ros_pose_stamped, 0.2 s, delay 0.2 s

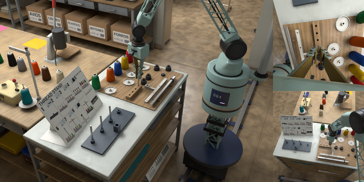R 358 -521 120, 0 0 -100, -26 -97 0, 9. Camera 1784 256 1155, -71 -40 -58, -48 88 0
pose: {position: {x: 0.3582, y: -0.5209, z: 0.1203}, orientation: {x: 0.991, y: -0.131, z: -0.001, w: 0.001}}
gripper: {position: 0.0094}

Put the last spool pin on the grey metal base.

pose: {position: {x: 0.3582, y: -0.5209, z: 0.1267}, orientation: {x: 0.991, y: -0.131, z: -0.001, w: 0.001}}
gripper: {position: 0.0000}
